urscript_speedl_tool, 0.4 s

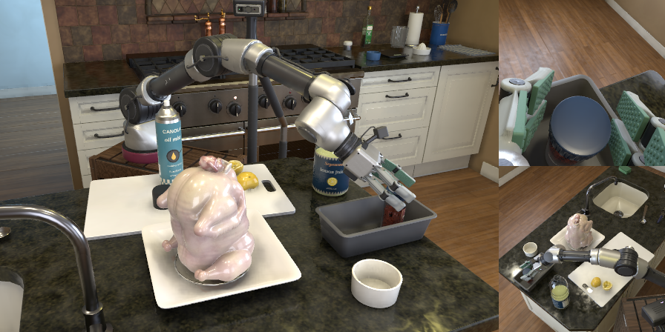R 348 465 866, 78 57 -26, -31 0 -95, 64. Camera 579, 1 43 91, 100 -1 0

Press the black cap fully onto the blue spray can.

speedl(in_tool([0.018, -0.004, -0.073, 0.03, 0.00, -0.02]), a=5)
rq_move(109)
